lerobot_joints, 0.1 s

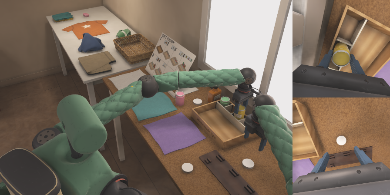R joints 121 68 -106 111 104 -97 66, 677 -430 153, 0 0 -100, -40 -92 0, 79. L joints 99 -8 -91 46 98 -94 -51, 923 -261 101, 0 -1 -100, -96 28 0, 53. Torso joints 488. Base. Camera -282 -662 1057, 60 54 -59, 65 -76 -4
{"right_j1.pos": 120.8, "right_j2.pos": 68.2, "right_j3.pos": -106.5, "right_j4.pos": 111.4, "right_j5.pos": 104.3, "right_j6.pos": -97.1, "right_j7.pos": 65.9, "right_grip.pos": 72, "left_j1.pos": 99.3, "left_j2.pos": -8.1, "left_j3.pos": -90.6, "left_j4.pos": 46.3, "left_j5.pos": 97.9, "left_j6.pos": -94.2, "left_j7.pos": -51.3, "left_grip.pos": 48, "t1.pos": 487.6, "forward.pos": 0.0, "left.pos": 0.0, "turn_left.pos": 0.0}

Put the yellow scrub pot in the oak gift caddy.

{"right_j1.pos": 120.8, "right_j2.pos": 68.2, "right_j3.pos": -106.5, "right_j4.pos": 111.5, "right_j5.pos": 104.3, "right_j6.pos": -97.1, "right_j7.pos": 65.9, "right_grip.pos": 72, "left_j1.pos": 98.9, "left_j2.pos": -7.9, "left_j3.pos": -90.6, "left_j4.pos": 46.5, "left_j5.pos": 97.7, "left_j6.pos": -94.0, "left_j7.pos": -51.2, "left_grip.pos": 39, "t1.pos": 487.7, "forward.pos": 0.0, "left.pos": 0.0, "turn_left.pos": 0.0}
